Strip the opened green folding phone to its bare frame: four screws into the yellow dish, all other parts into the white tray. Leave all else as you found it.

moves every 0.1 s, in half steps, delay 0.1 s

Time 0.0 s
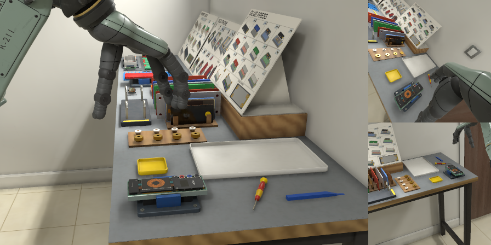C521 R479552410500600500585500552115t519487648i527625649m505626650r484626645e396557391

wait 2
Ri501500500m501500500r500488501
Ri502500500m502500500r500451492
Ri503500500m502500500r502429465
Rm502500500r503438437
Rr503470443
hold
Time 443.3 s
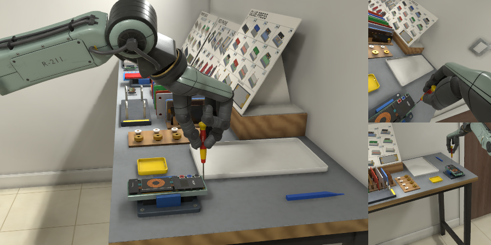C521 R508572418507599507588491546001t522545649i531567651m508563649r487551569e395533399

R500500506498556500500
R500500506498554500500
R500502504498554500500
R500500504498554498500
R500500506498554500500
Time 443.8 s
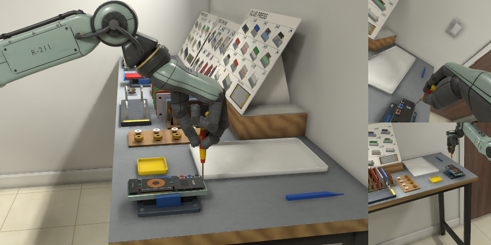C521 R507572418510599503599490495001t522545649i531567651m508563649r487551569e388535403

R502502506498556500500
R504502506498560500500
R502502506498564502500
R504500506498566502500
R504500504498568502500
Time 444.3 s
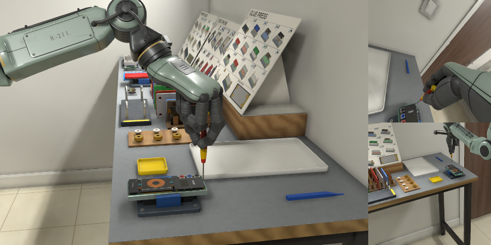C521 R507572419510599497581490443001t522545649i531567651m508563649r487551569e393533410

R504500504500572502500
R506500504500576502500
R506500504498572504500
R504498504498562504500
R504498504500556502500
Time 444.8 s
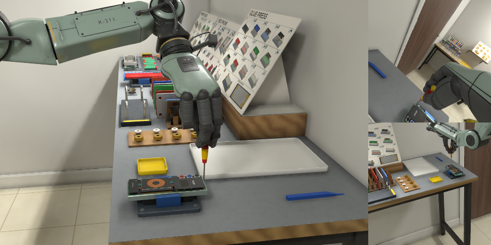C521 R509573420506599492527490404001t522545649i531567651m508563649r487551569e413522421

R504498502500554502500
R502498500500548504500
R502500500500540502500
R502502500500528502500
hold
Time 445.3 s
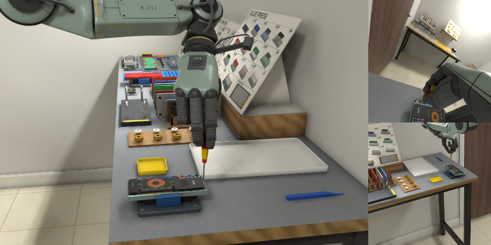C521 R509573420501599489480490403001t522545649i531567651m508563649r487551569e431506427

R500498500502504500500
Rt500503499i499495498r500500501
Rr500500502
R500500500r500499502
Rt500504499
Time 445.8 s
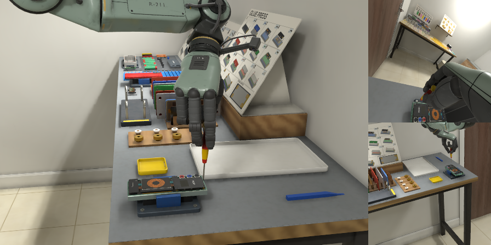C521 R509573420500599490473490404002t522544649i532567651m508563649r487551570e434503427

R500502500498498500500
R498506500498498496500
R496508500
R498510500
R500510500500500498500
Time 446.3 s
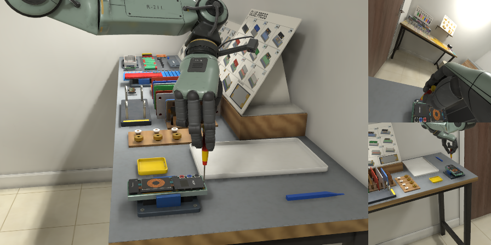C521 R509574420502599489474490404002t521544649i532567651m508563649r487550571e433504427

R500510500
R500508500
hold
Rt501505498i498494498
Rt501506498
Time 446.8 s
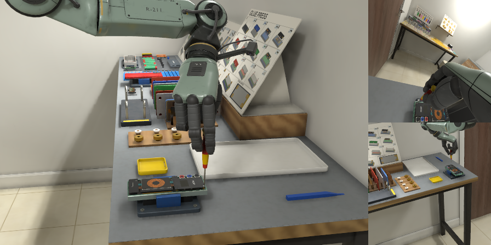C521 R509576420503599489474490404001t521544649i532567651m508563649r487550571e433504428

Rr500501499
hold
hold
R498504500500482500500r500500499
R496504500500464500500
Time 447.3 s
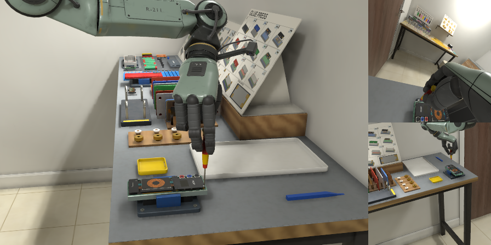C521 R509576420503599489474490404001t522545648i531567651m508563649r487551570e433504428

R494502498500454500500
R494504498500448500500
R494504498500444500500
R494504498500444500500
R494504498498436500500
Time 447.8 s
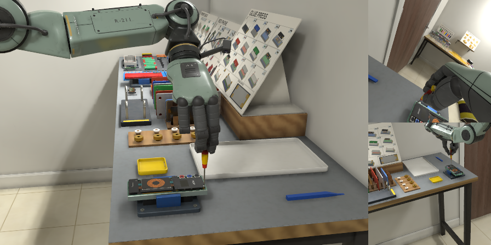C521 R509576420507599492517491402001t522545648i531567651m508563649r487551569e416520422

R496504496500426500500
R494504494500422498500
R494504494500428498500
R496504496500434498500
R498504496500438500500
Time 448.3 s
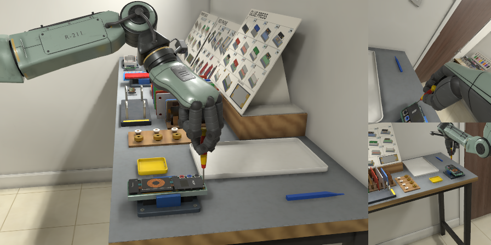C521 R508576419511599497573490433001t522545648i531567651m508563649r487551569e395532411

R498504496502440500500
R498504494502442500500
R498504494500446500500
R500504494500446500500
R502504496502446500500
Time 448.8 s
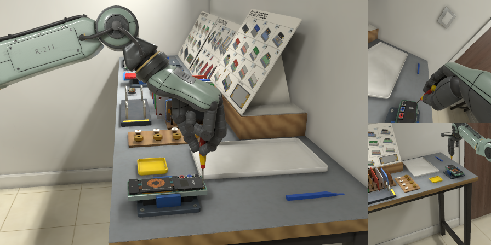C521 R507576419510599503598491482001t522545648i531567651m508562649r487551569e387535404

R502504496502446500500
R502502496502446500500
R502502494502446500500
R502502494502444500500
R502502496502438500500
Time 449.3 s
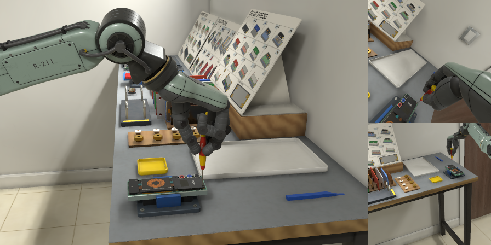C521 R508576418507599508594491532001t522545648i531567651m508562649r487551569e391534400

R504502496502436500500
R504502496500436500500
R504502498500434500500
R506502498502432502500
R506502498502434502500
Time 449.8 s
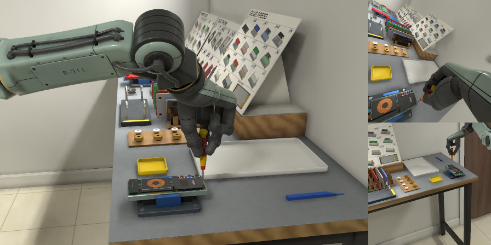C521 R508576417503599511559490580001t522545648i531567651m508562649r487551569e408527394

R504502498500442502500
R504502500500452502500
R504502502500456500500
R502502502500456500500
R502502500500458502500
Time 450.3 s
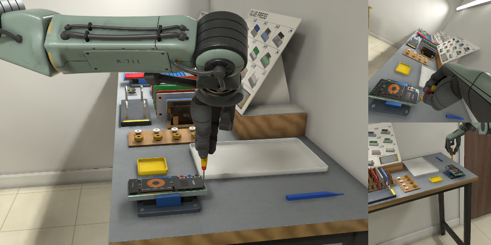C521 R509576417496599511511490599001t522545648i531567651m508562649r487551569e428513391

R504502500500468502500
R504502502500476500500
R502500502498478500500
R500502500498480500500
R500502500500484500500t500505499
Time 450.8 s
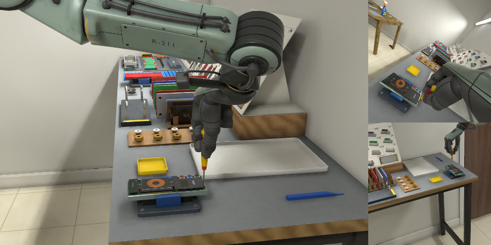C521 R510576417493599509481490598001t522545648i531567651m508562649r487551569e443497392

Rt500504499i499495498r500500501
R502498500500502500500t500505499i499494498
R500494500500510500500t500504499
R498490500500514500500i498495498r500500501
R498490500500520500500t500505499i498494498
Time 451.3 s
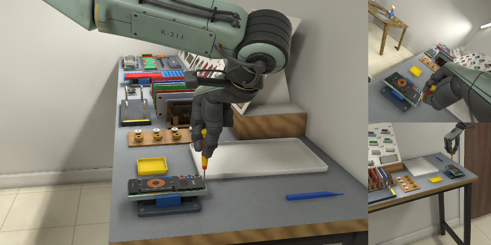C521 R510576417492599509477490597001t522544649i532567651m508563649r487551570e445495392

R498494500500528500500t500504499i498495498
R498498500500534500500t501505499
R498498500500536500500i498494498
R496498500500536500500t501506498
R496498500500536498500r500500499
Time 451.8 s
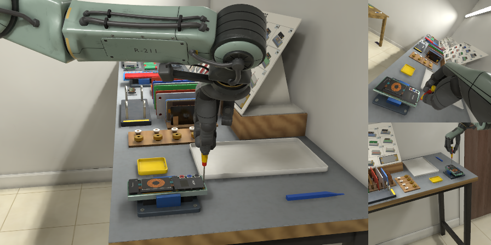C521 R509574417495599510504490599001t522545649i531567650m508563649r487551571e432510391

R496496500500542498500
R496496500500554500500
R494498500500560500500r500500499
R494496502500560500500
R494498504500562498500
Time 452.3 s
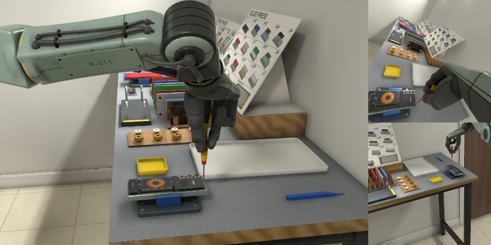C521 R509573417500599511548490587001t522545648i531567651m508563649r487551570e414524393

R496500504500564498500
R496502504500566500500
R496500504500564500500
R496500504498558498500
R498502504498554498500
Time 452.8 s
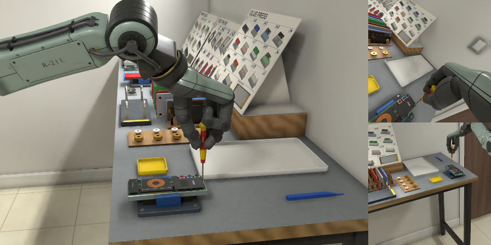C521 R508572418506599510589490544001t522545648i531567651m508563649r487551569e395533398

R500502504498554500500
R500500506498554500500
R500502506498554500500
R500502506498554500500
R500502506498554500500
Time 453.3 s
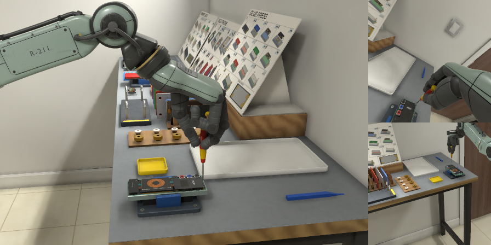C521 R507572418510599505599490493001t522545648i531567651m508563649r487551569e387535403

R500500504498556500500
R502500504498560500500
R502500506498562502500
R502502506498564502500
R504502506498568502500
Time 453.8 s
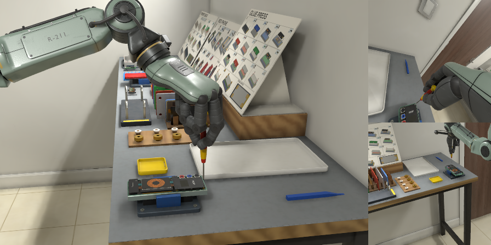C521 R507572419512599499581490442001t522545648i531567651m508563649r487551569e392534409

R504500506498572502500
R506498506500576502500
R506500504500572502500
R504500502498562504500
R504500502500556504500
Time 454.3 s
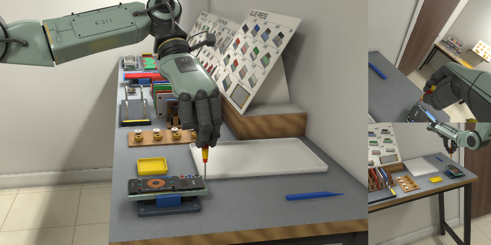C521 R508573420509599493526490404001t522545648i531567651m508563649r487551569e411523420

R504498502500554502500
R502498502500548502500
R502500502500540502500
R502502500500528502500
hold
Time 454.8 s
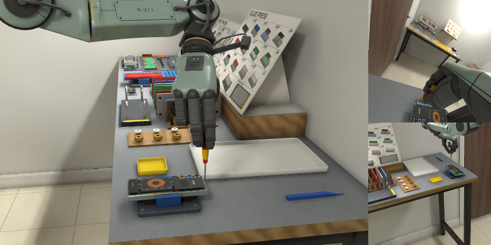C521 R509573420504599489479490403001t522545648i531567651m508563649r487551569e430508427

hold
hold
hold
R500502500500500502500
R500506500498500504500
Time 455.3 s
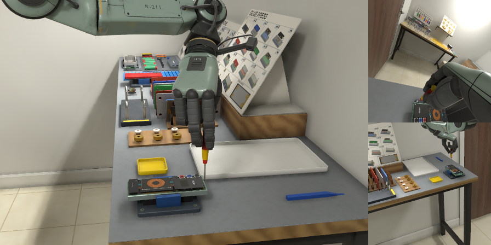C521 R509573420503599489474490404001t522545648i531567651m508563649r487551569e432505427

R500508500
R500510502
R500510502t500504499
R500508500t500503499i499494498r500500501
hold
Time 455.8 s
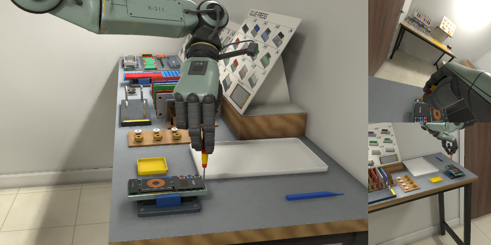C521 R509576420501599488474489404001t522545648i531567651m508563649r487551569e434503428

Rt500504499r500499502
Rt500505499
Rt501506499i498494498r499500500
Rr500501499
Rm500499500
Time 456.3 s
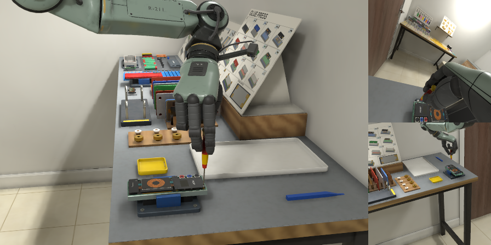C521 R509576420501599488474489404001t522545649i532567651m508563649r486550571e434502428

R500504500500498500500r500501499
R498504500500484500500r500500499
R496504500500468500500
R494504498500460500500
R494504498500452500500
